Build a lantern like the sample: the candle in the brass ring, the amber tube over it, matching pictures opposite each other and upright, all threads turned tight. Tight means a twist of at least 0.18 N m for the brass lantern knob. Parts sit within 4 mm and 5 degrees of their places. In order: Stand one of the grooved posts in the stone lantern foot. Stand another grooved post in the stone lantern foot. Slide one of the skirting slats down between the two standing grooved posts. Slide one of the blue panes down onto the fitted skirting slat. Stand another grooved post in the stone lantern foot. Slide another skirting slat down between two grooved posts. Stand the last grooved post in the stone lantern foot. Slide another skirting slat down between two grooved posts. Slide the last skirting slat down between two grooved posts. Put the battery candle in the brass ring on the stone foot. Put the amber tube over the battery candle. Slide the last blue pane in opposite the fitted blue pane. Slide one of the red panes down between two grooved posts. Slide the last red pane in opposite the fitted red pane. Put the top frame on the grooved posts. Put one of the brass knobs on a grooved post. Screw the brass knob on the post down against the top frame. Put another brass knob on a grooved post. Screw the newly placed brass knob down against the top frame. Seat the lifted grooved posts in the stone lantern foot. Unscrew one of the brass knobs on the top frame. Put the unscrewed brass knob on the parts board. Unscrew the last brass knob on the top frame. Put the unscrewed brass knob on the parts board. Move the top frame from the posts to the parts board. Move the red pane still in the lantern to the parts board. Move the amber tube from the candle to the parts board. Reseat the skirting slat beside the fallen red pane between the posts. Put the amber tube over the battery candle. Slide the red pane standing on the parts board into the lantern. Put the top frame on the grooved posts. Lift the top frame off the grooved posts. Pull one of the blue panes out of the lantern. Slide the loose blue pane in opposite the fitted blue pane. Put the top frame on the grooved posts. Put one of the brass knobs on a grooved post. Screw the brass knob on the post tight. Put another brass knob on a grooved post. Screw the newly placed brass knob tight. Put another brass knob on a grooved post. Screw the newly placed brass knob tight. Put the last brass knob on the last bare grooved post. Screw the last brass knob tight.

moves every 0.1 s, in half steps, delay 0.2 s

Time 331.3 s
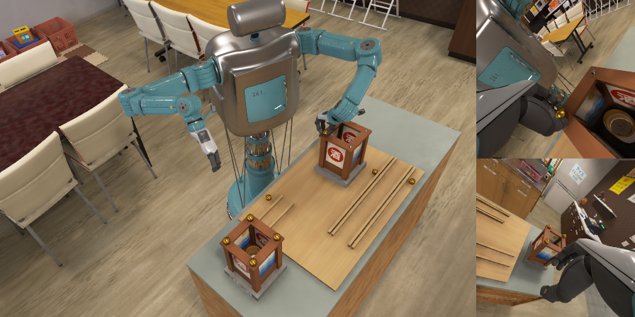C547 R454738470500600500541500409046t515516624i521577625m505577625e380704525 L566763524500600500549500413015t520467624i524435626m505439625e609697558

L501500503501510498500
L501500503501520498500t495471487
L502500501500526500500e485492488
L504500501500526500500
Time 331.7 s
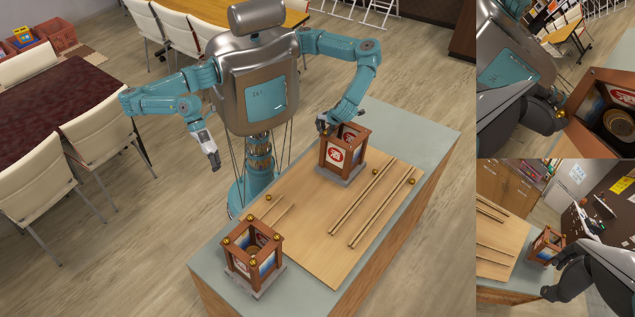C547 R454738470500600500541500409046t515516624i521577625m505577625e380704525 L566763523500600500546500411015t520467624i524435626m505439625e608697558

L503500503498524499500t494471487
L501500503499524497500
L501500503501516498500
Lt492471487m501510495
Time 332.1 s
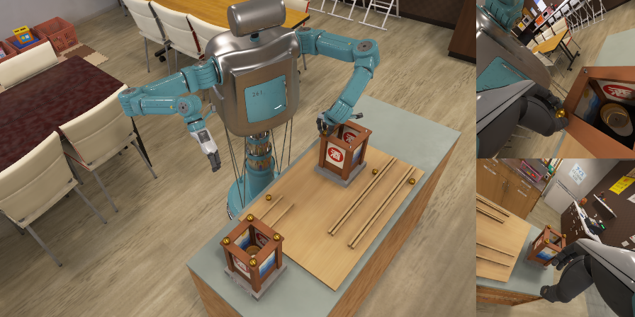C547 R454738470500600500541500409046t515516624i521577625m505577625e380704525 L566763523500600500530500405015t520467624i524435626m505440624e606696555

L504500501
hold
Lt503473489i497520493m500509497
Lt514481492i497515495m499507497
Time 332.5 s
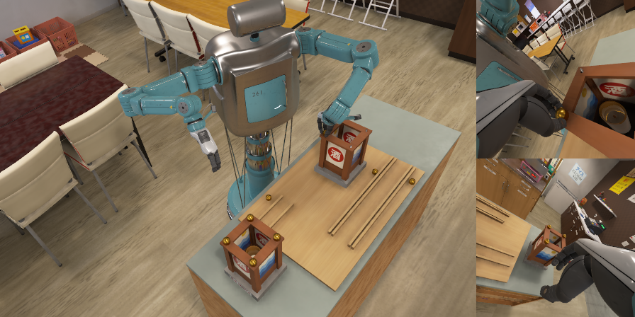C547 R454738470500600500541500409046t515516624i521577625m505577625e380704525 L566763524500600500524500403012t510465623i525435626m506441624e605696555

L503502497498508499500t512486495
L504502495498516499500t512486494i498509497m498512495
L504502495498522499500i498510497
L506502496500524500500t511485493i498511496
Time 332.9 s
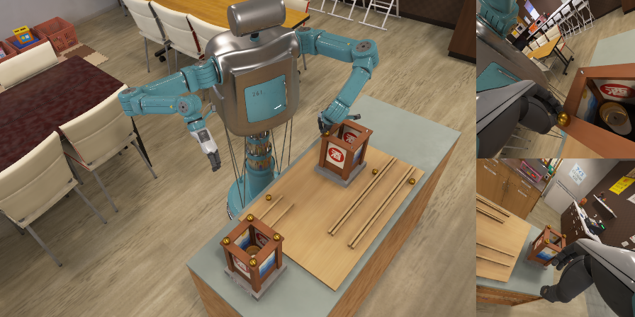C547 R454738470500600500541500409046t515516624i521577625m505577625e380704525 L566763524500600500521500402000t506451618i523444623m506442624e605696554

L506502496500524500500i498512495m500513494
L505504493498522499500t511485493e491496494
L505504493498514499500e491492494
L506502491498506499500
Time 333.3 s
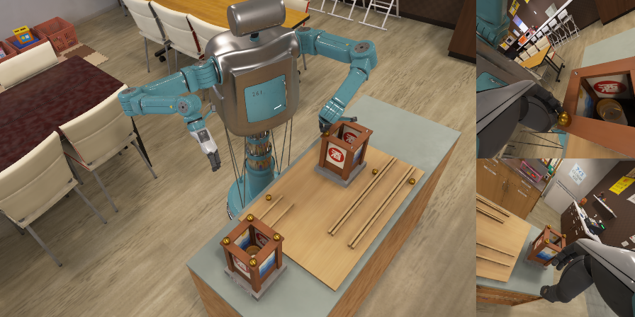C547 R454738470500600500541500409046t515516624i521577625m505577625e380704525 L566763525500600501504501400000t508449618i523445624m506442625e603696553

hold
Lm498515493
Lt509487494
Lt508494498i498506498m499510495
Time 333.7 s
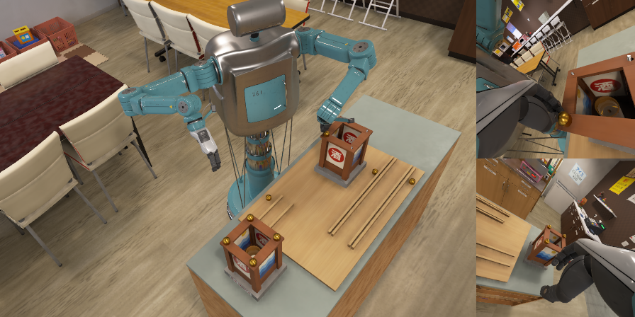C547 R454738470500600500541500409046t515516624i521577625m505577625e380704525 L566763525500600500497500400000t509448618i523446623m507441625e602695552

Lt506513504i500494501m500499498
Lt504528507i502485502m501490500
Lt503533507i501483502m500489500
Lt504538508
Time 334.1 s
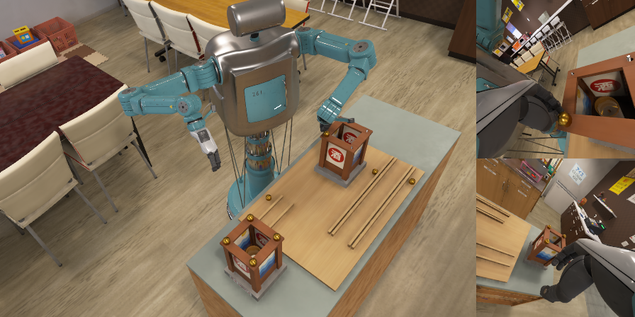C547 R454738470500600500541500409046t515516624i521577625m505577625e380704525 L566763525500600500497500400000t510446617i523444624m506439625e602695552

Lt506540507
Lt509541506i500499500
L509510488t513539504
Lt515534502
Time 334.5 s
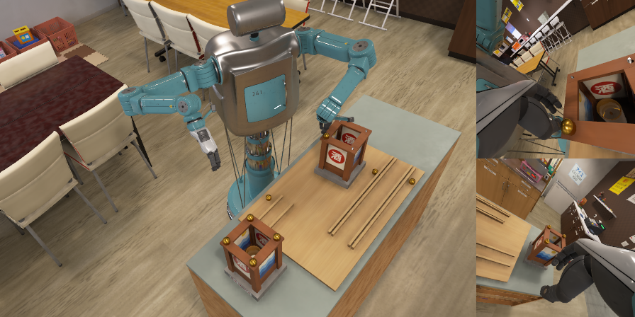C547 R454738470500600500541500409046t515516624i521577625m505577625e380704525 L566762525500600500496500400022t508465620i524429626m506429625e602694552

Lt516529501
Lt516521500
Lt517513500
Lt516506500
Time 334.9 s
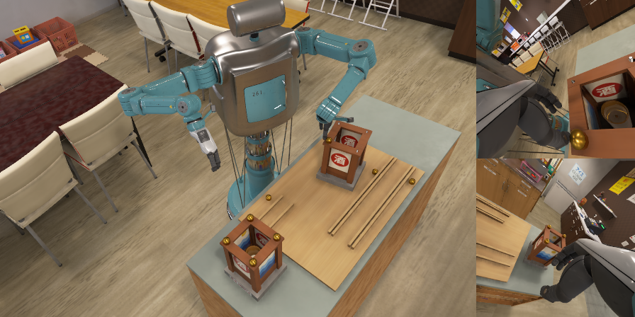C547 R454738470500600500541500409046t515516624i521577625m505577625e380704525 L566762525500600499496499400048t512492624i524429626m506429625e602694552

Lt515500500
Lt513497500
Lt512495500
Lt511494500
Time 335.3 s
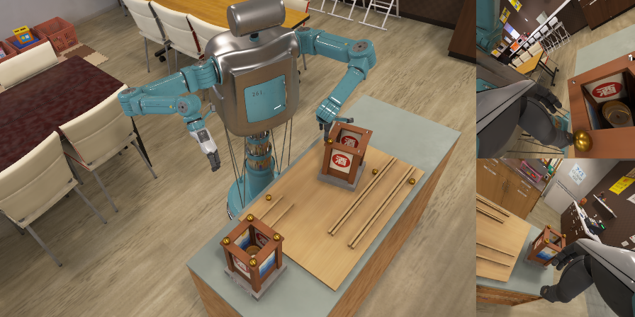C547 R454738470500600500541500409046t515516624i521577625m505577625e380704525 L566763524500600499495499400050t516493625i524429626m506429625e602694552

Lt510493500
Lt509493500
Lt507494500
L511482500t506494500
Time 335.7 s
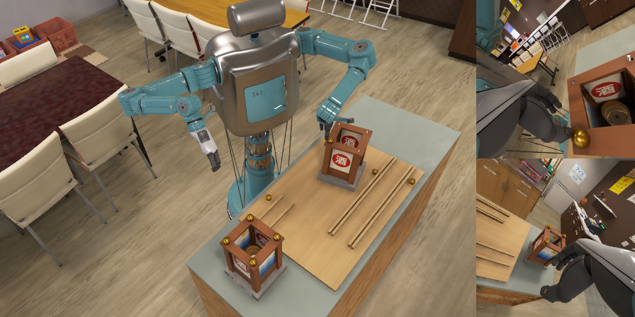C547 R454738470500600500541500409046t515516624i521577625m505577625e380704525 L566763524500600499496499400041t519484625i524429626m506429625e602694552

L516454504t503496500
L539452520t496498500
L571472539t492499499e550480552
L591488547t492500499e560486566
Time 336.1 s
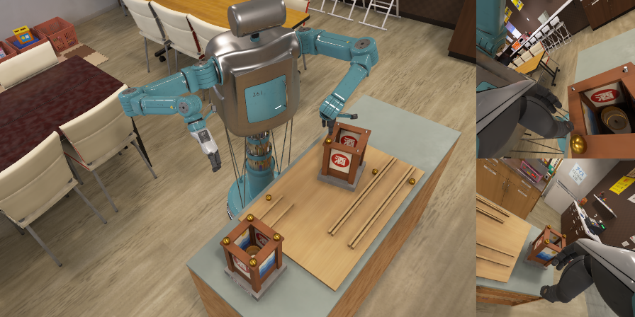C547 R455738470500600500541500409046t515516624i521577625m505577625e380704525 L569757525501600499497499400034t524478625i524429626m506429625e603692554

L595492548e558494570
L582500543e547500561
L564508534
L538512519
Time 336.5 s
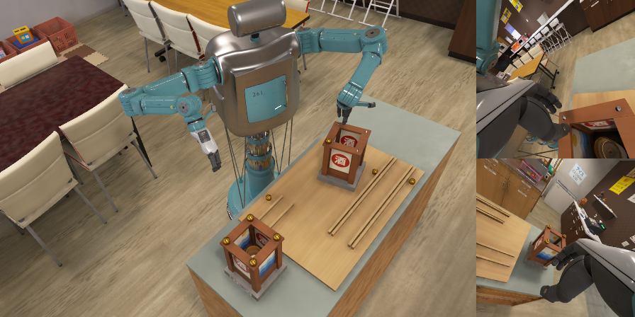C547 R455738470500600500541500409046t515516624i521577625m505577625e380705525 L588754534500600499498499400034t516477624i524429626m506429625e615690567

L515506506
hold
hold
hold
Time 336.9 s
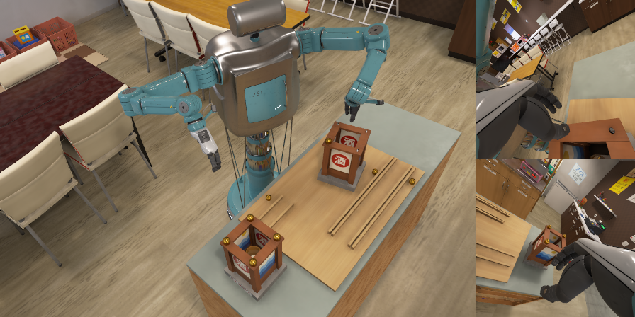C547 R454738470500600500541500409046t515516624i521577625m505577625e380704525 L595755538500600500497500400034t516478624i524429626m506429625e619691573

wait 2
L500500500t499496500i500506500m500504500
Lm500505500
Lt500496500i500506500m500505500
Lt500496500i500507500m500505500
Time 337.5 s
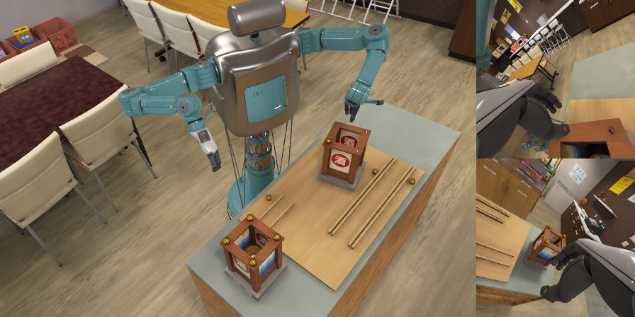C547 R454738470500600500541500409046t515516624i521577625m505577625e380704525 L594755538501600500497500400033t516477624i524430626m506429625e619691573

Li500506500m500505500
Lt500497500i500507500m500505500
Lt500496500i500507499m500505500
Lt500496500i500507499m500505500
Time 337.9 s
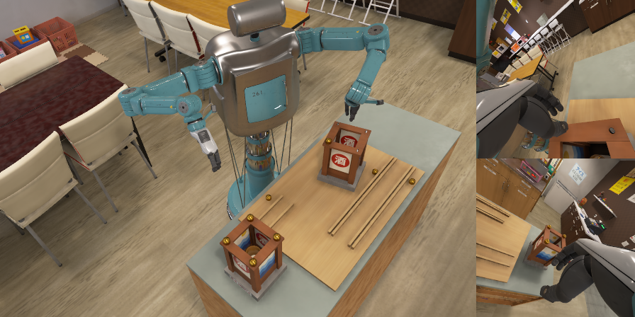C547 R454738470500600500541500409046t515516624i521577625m505577625e380704525 L594755538501600500497500400020t515472624i524438626m506436625e619691573

Lt500496500i499506500m500505500
Lt500496500i499505500m500505500
Lt500496500m500505500
Lt500496500m500505500
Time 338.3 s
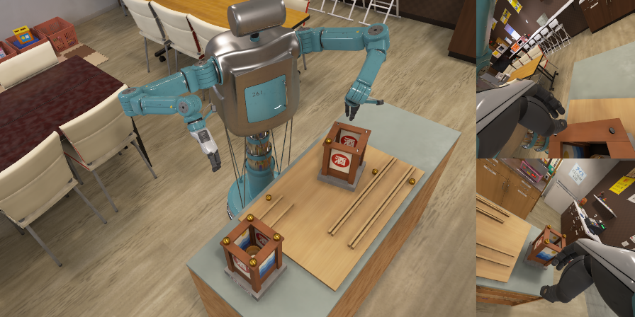C547 R454738470500600500541500409046t515516624i521577625m505577625e380704525 L594755538501600500497500400009t515468624i524446625m506442625e619691573

Lt500496500m500505500
Lt500495500
L500506500t500495500
L499520502t500495500
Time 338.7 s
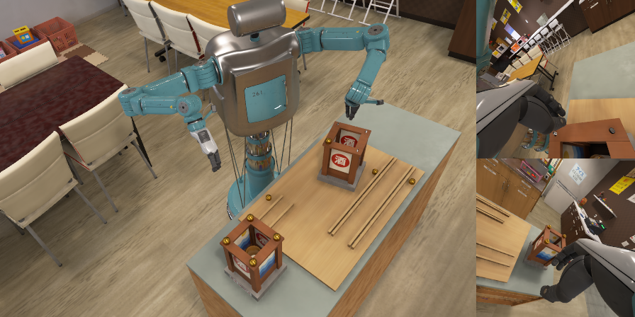C547 R454738470500600500541500409046t515516624i521577625m505577625e380704525 L594755538501600500497500400000t516463624i523450625m506448626e619691573

L499532502t500497499i500502500m500501499
L499534502t501489496i499506498m500505497
L500528500t500492497i499505498m500504498
L500518500t500497499i499502499m500501499
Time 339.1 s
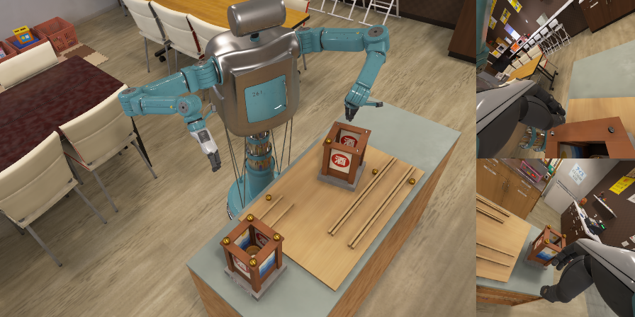C547 R454738470500600500541500409046t515516624i521577625m505577625e380704525 L594759538501600500497500400000t516459625i524449626m506450626e620693573

L500514500
L500512500
L500510500t500495498i499503499m500502499
Lt502484493i498509496m499508496
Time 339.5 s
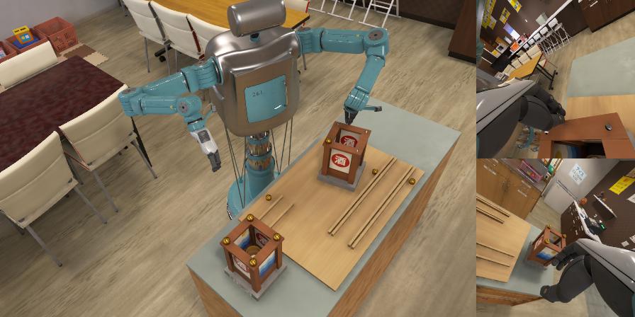C547 R454738470500600500541500409046t515516624i521577625m505577625e380704525 L594764538501600500497500400000t515459624i524450625m506450625e620695572

Lt503474488i496514494m498513493
Lt503472486i496515493m498513492
L501502503m498512493
L501484503e501488503
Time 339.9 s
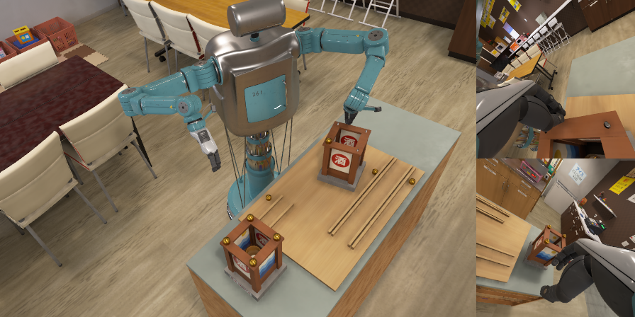C547 R454738470500600500541500409046t515516624i521577625m505577625e380704525 L594764538501600499497499400000t516457623i524450625m506451624e620695572

L499464502e498476506
L500454500
L500462500
L500478500
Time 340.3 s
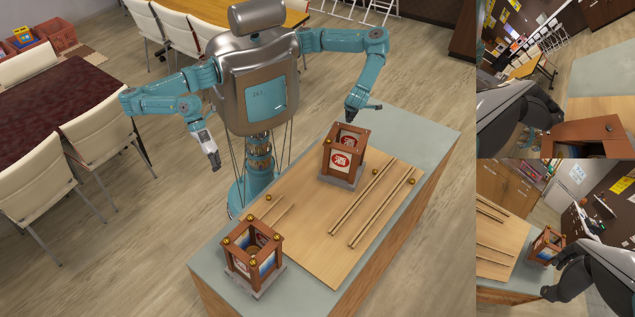C547 R455738470500600500541500409046t515516624i521577625m505577625e380705525 L594760538501600499498499400000t515456623i520449626m506453624e620693573

hold
Lt503476487i500515493m498509494
Lt502483492i501511495m498506497
L496496494500496500500t501487493i501509496m498503498
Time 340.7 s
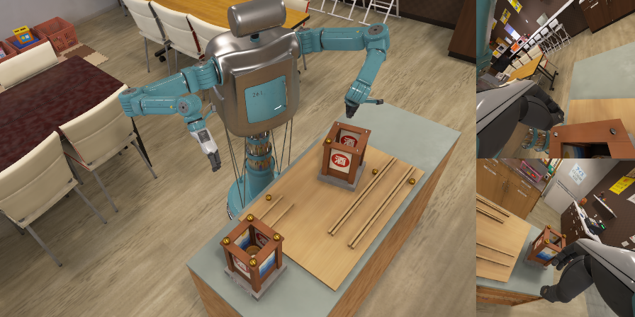C547 R454738470500600500541500409046t515516624i521577625m505577625e380705525 L594755538501600500498500400000t515456623i520449626m506453624e620691574

L488486487500484500500t499500497i502497499m498495500
L478480479500472500500t499518501i503483501m499480503
L474484473500466500500t499526502i502478502m500479503
L470492471500464500500i501481501m501479502
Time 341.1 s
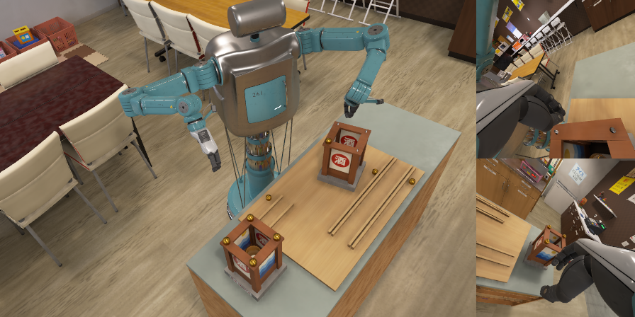C547 R454738470500600500541500409046t515516624i521577625m505577625e380705525 L593754537501600500502500400000t515455622i524449625m505452624e619690573

L470494471500464500500t500512501i499490500e486494482
L471496469500464500500i499497499m501495499
L471494469499462502500
L469496470499462502500
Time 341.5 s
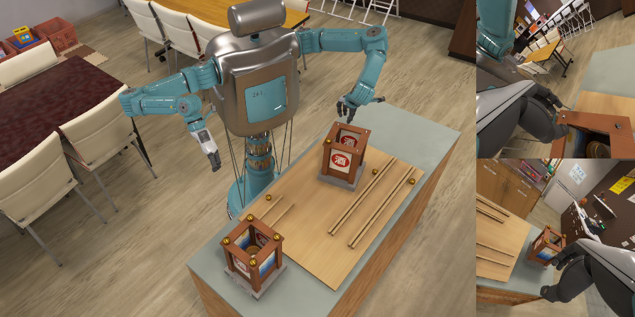C547 R454738470500600500541500409046t515516624i521577625m505577625e380705525 L587752531501600500528500404037t514479624i525427626m505428626e616690569

L471494469500462500500i499501500
L470494471500464500500t500499500m501500500
L470494471500464500500t501499501m501501500e489492489
L470496471500464500500
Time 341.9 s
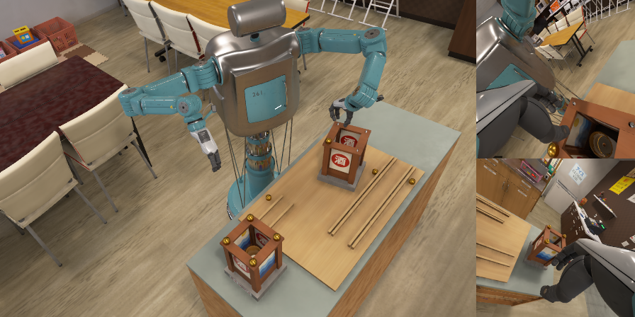C547 R454738470500600500541500409046t515516624i521577625m505577625e380705525 L581750525501600500554500416039t514480624i524427626m506427625e614690566

L470496471498464499500
L471496469497464501500
L471500469499462502500
L473512475500466500500
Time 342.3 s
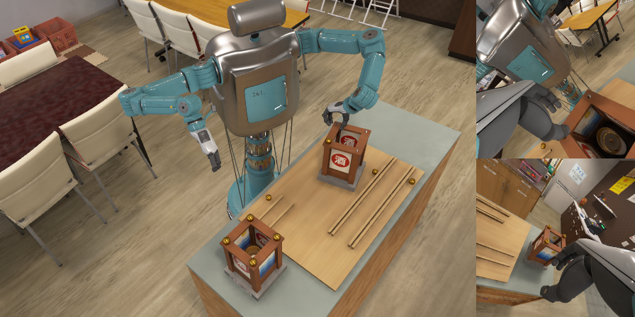C547 R454738470500600500541500409046t515516624i521577625m505577625e380705525 L574749518501600501574500433037t515479625i524427626m506428625e612689564

L479534481500476500500
L487542489500486500500e498516495
L496526494e499506497
hold
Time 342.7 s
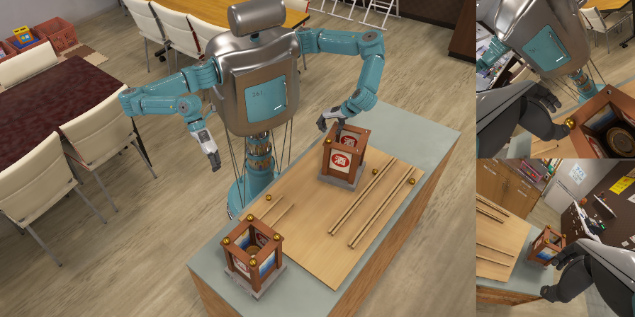C547 R454738470500600500541500409046t515516624i521577625m505577625e380704525 L569752513501600501588500452037t515479625i524427626m506428625e611692562

hold
hold
hold
hold
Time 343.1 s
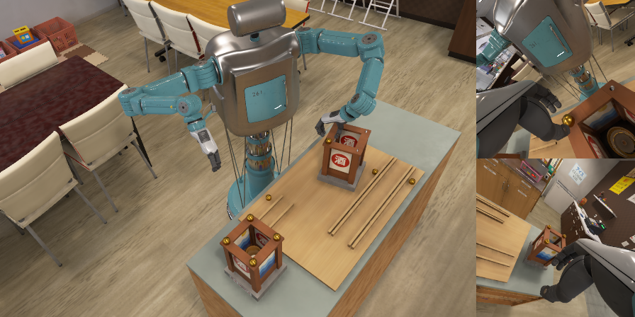C547 R454738470500600500541500409046t515516624i521577625m505577625e380704525 L568756512501600501589500454037t515479625i524427626m506428625e611692562

hold
L500518500
L500534500500498500500
L500538500
L502532501
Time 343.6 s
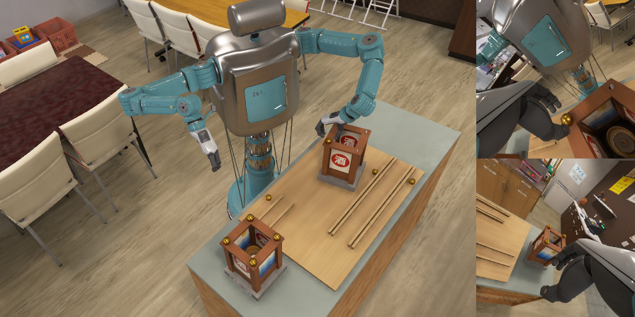C547 R454738470500600500541500409046t515516624i521577625m505577625e380704525 L568758512501600501589500454037t515479625i524427626m506428625e611693561

L500518500
hold
hold
L500500500
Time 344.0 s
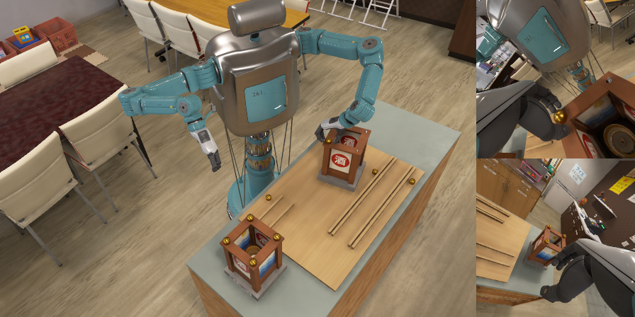C547 R454738470500600500541500409046t515516624i521577625m505577625e380704525 L568763512501600501589500455037t515479625i524427626m506428625e612697561

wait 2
Lt500494500i500507500m500505500
hold
Lt500494500i500507500m500505500
Lt500494500i500507500m500505500
Lt500495500i500507500m500505500
Lt500495500i500502499m500505500
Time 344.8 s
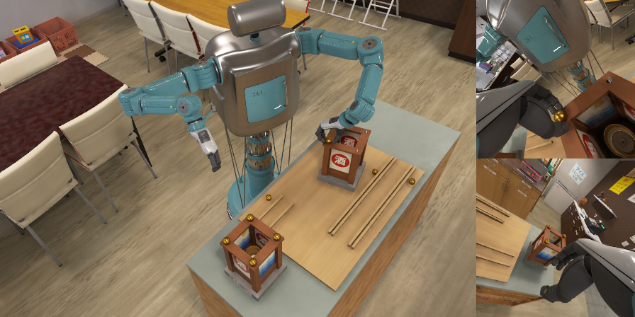C547 R454738470500600500541500409046t515516624i521577625m505577625e380704525 L568763512501600501589500455026t515474625i524434626m506432625e611697561

Lt500500499m500506500
Lt500493498i499508498m500503499
Lt501482494i498514497m499507496
L501500498499502502500t502474491i498517495m499510494
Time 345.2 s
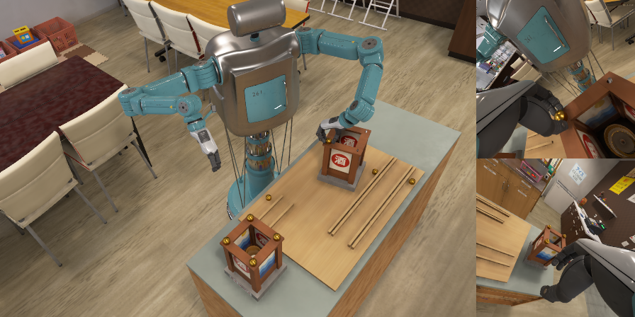C547 R454738470500600500541500409046t515516624i521577625m505577625e380704525 L568763512501600501589500455020t515471625i524435626m507437626e611697561

L501500498499510502500t503472489i497517494m499511494
L501500498500518500500e486496486
L500500500498524499500i496517494
L500500500498524499500t503473489m500511495
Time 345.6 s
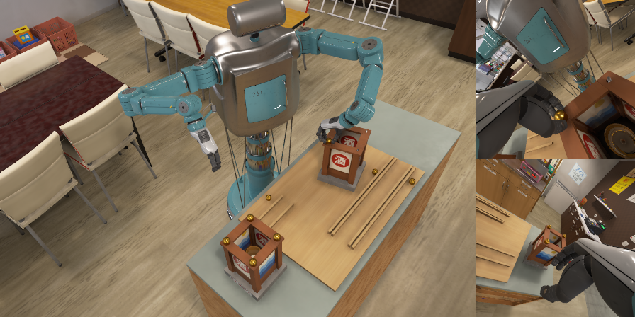C547 R454738470500600500541500409046t515516624i521577625m505577625e380704525 L568763512500600500588500453016t515469624i525438626m506439624e611697560

L500500500500524500500t502472489i496518493
L500500500501522498500t501471488i496519493m501512495
L500500500501514498500
L500500500
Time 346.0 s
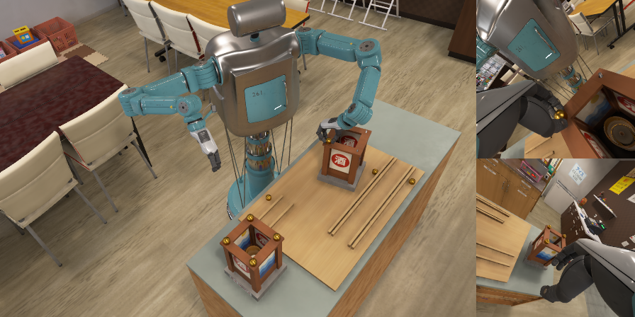C547 R454738470500600500541500409046t515516624i521577625m505577625e380705525 L568763512500600500579500438015t517468624i525437626m505439624e608697557

Li496520492
hold
L502500501500502500500
L500500500500510500500t498470487
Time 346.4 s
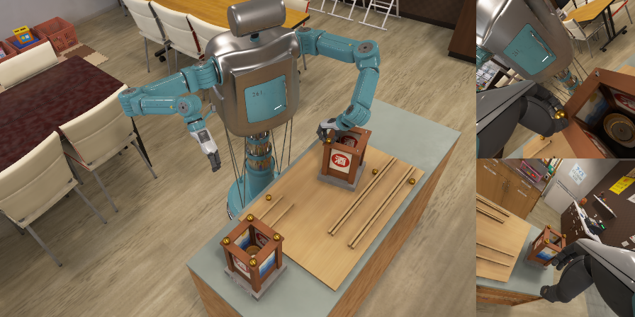C547 R454738470500600500541500409046t515516624i521577625m505577625e380705525 L568763512500600500575500434015t519468624i525437626m506439625e607698556

L501500498500520500500
L501500498501524498500
L500500500499522497500t496471488e484492487
L502500501498516499500
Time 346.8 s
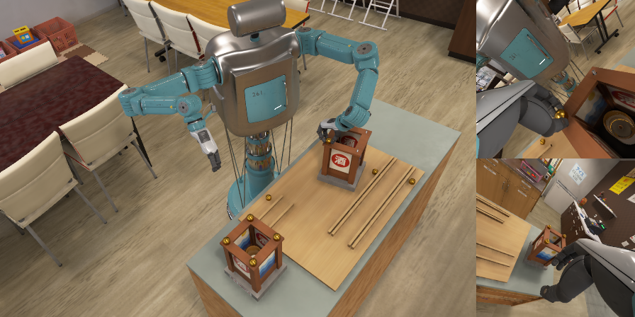C547 R454738470500600500541500409046t515516624i521577625m505577625e380705525 L568763512499600500569501427015t520468624i525437626m506439625e606698555

L502500501
L502500501501502498500t494471488i496521492m500510495
hold
hold
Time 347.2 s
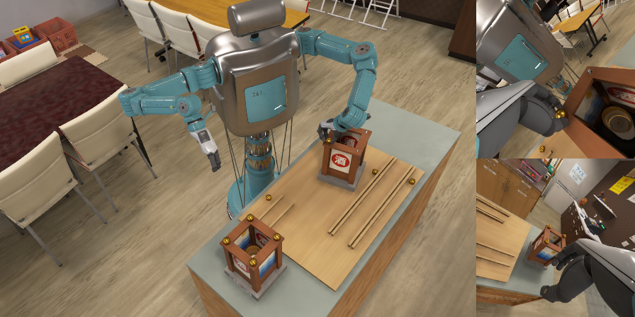C547 R454738470500600500541500409046t515516624i521577625m505577625e380705525 L568763512500600500562500422015t520468624i525437626m506440624e604697553

L502500501500510500500t493471488
L500500500500520500500
L500500500500526500500
L502500501500524500500t492471487
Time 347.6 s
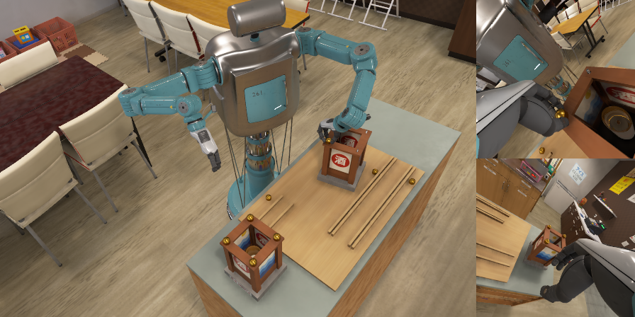C547 R454738470500600500541500409046t515516624i521577625m505577625e380705525 L568763512500600500559500419014t520468624i526437626m505440624e603698553

L502500501499516497500
Lt491471488
hold
L502500501500502500500t490471488m501509496
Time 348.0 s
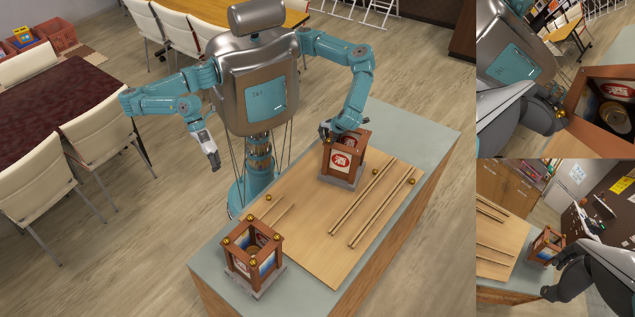C547 R454738470500600500541500409046t515516624i521577625m505577625e380705525 L567763512500600500548500412015t520468624i525436626m505441624e601698551

L502500501500504500500
L502500501500512500500t489471487
L502500501501522498500
L501500503501526498500
L504502501500524500500t504476490i495524491e488494493
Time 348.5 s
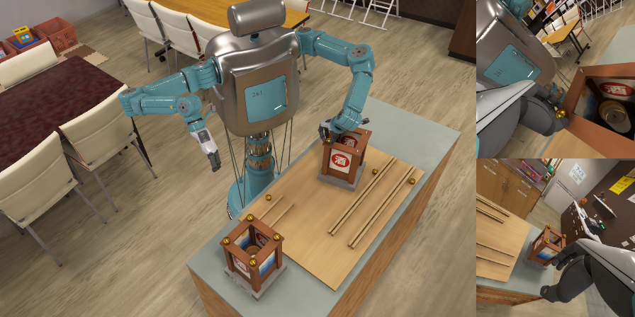C547 R454738470500600500541500409046t515516624i521577625m505577625e380705525 L567763512500600500544500410013t513467624i526436626m506442624e600698551

L504504500498514499500t513487495i497513495m499508496
L504502495
Lt511489496i496509497m498512495
L505502493i497510496m498513494
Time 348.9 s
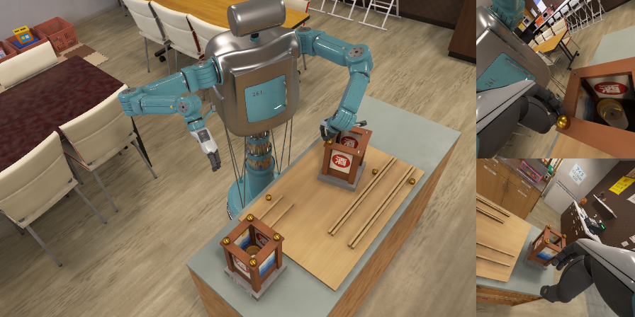C547 R454738470500600500541500409046t515516624i521577625m505577625e380705525 L567763513500600500531500405000t507448617i524450623m507442624e598697549

Li497511496
Lt509489495i497511495m499516492
L503502499
L500502506
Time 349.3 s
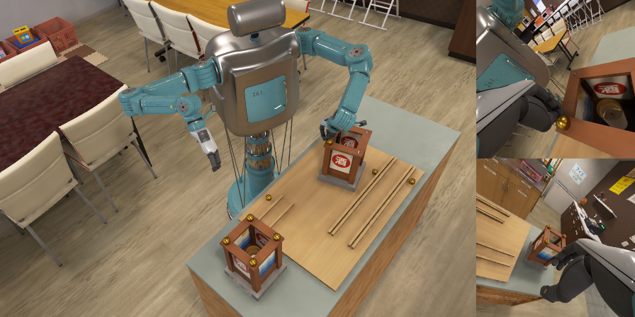C547 R454738470500600500541500409046t515516624i521577625m505577625e380705525 L567763513500600500531500405000t509446617i522450624m506441625e598697549

L498490506i498510496
L499474502
L498462499
L498462499t508489495i499506497m497515493
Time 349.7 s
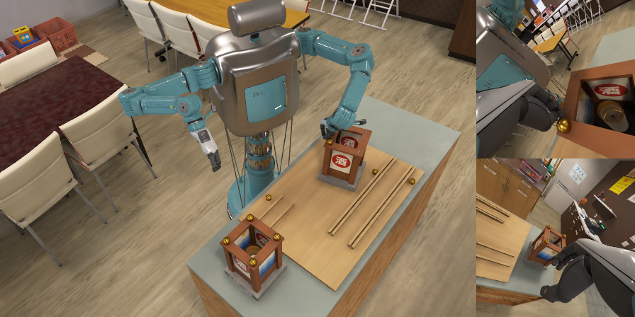C547 R455738470500600500541500409046t515516624i521577625m505577625e380705525 L567762514501600500531500405000t510447617i521454622m509441625e599697550

L500474500t505515507i503491504m498502500
Lt505511507i503493504m498506500
Lt505509506m498507499
Lt504504503m499508499
